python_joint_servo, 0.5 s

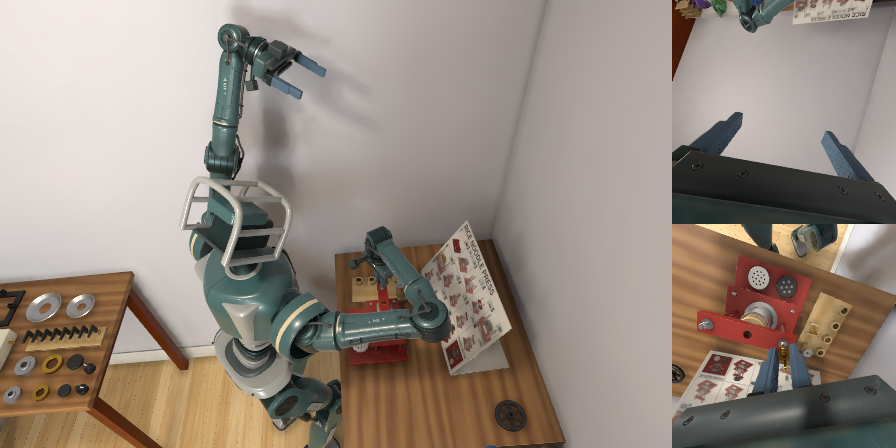R joints 108 48 -102 123 -79 85 -97, 369 -168 1025, 0 0 -100, 17 99 0, 16. L joints 165 -12 128 23 113 106 156, 346 19 1670, 33 -86 -39, 91 40 -10, 110. Torso joints 414. Base. Camera -203 -772 2212, 39 55 -73, 74 -66 -10
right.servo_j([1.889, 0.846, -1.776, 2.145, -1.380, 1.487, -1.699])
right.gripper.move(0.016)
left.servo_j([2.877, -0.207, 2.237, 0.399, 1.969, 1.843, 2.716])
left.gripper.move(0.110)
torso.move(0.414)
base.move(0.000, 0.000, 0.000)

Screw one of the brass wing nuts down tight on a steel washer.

right.servo_j([1.853, 0.846, -1.796, 2.152, -1.426, 1.458, -1.690])
right.gripper.move(0.000)
